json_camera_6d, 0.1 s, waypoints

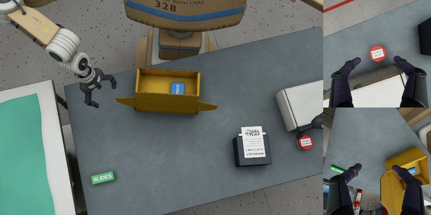R -205 -44 1179, 23 40 89, 64 -75 17, 74, tips 0 -46 146, 0 45 147. L 559 109 1209, -2 52 85, -100 -7 2, 80, tips 0 49 146, 0 -48 147. Base. Camera 1280, 0 -24 -97
{"right": {"position": [-0.205, -0.044, 1.179], "rotation": [-0.731, -0.529, 0.430, 0.642, -0.748, 0.170], "gripper": 0.074, "thumb": [0.000, -0.046, 0.146], "index": [0.000, 0.045, 0.147]}, "left": {"position": [0.559, 0.109, 1.209], "rotation": [-0.065, 0.851, -0.522, -0.998, -0.066, 0.017], "gripper": 0.080, "thumb": [0.000, 0.049, 0.146], "index": [0.000, -0.048, 0.147]}, "base": [0.000, 0.000, 0.000]}

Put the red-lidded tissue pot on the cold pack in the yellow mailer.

{"right": {"position": [-0.205, -0.044, 1.179], "rotation": [-0.731, -0.529, 0.431, 0.642, -0.748, 0.170], "gripper": 0.075, "thumb": [0.000, -0.046, 0.146], "index": [0.000, 0.046, 0.147]}, "left": {"position": [0.559, 0.109, 1.213], "rotation": [-0.066, 0.849, -0.524, -0.998, -0.068, 0.016], "gripper": 0.081, "thumb": [0.000, 0.049, 0.146], "index": [0.000, -0.048, 0.147]}, "base": [0.000, 0.000, -0.001]}
